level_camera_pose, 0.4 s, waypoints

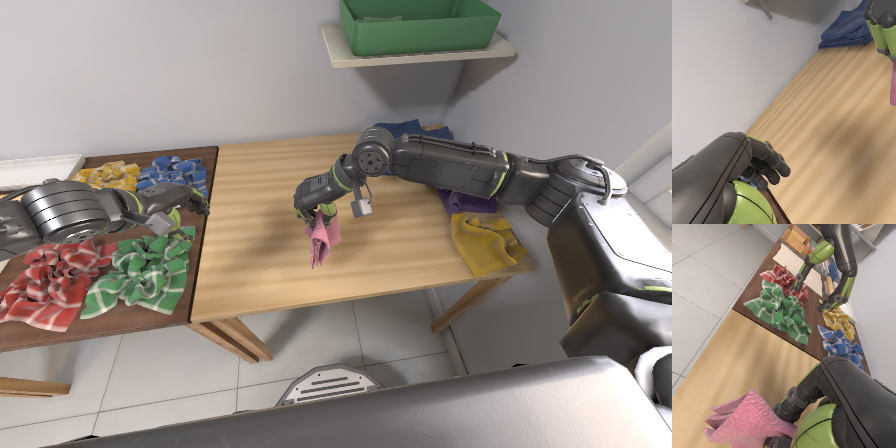R -48 474 342, -3 100 0, -100 -3 4, 6, tips 15 26 125, 22 47 124, 7 48 126, -12 48 122, -27 49 110. L -293 442 320, 3 100 9, -21 9 -97, 51, tips 15 -14 125, 21 -80 125, 4 -80 125, -12 -80 121, -27 -82 110. Base. Head -8 54. Camera 1432, 0 81 59, 100 0 0
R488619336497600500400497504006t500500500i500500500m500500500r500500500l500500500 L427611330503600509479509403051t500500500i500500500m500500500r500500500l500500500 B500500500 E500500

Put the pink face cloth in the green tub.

R508585347503600498414504550000t503533488i496485493m498491495r500499500l500501500
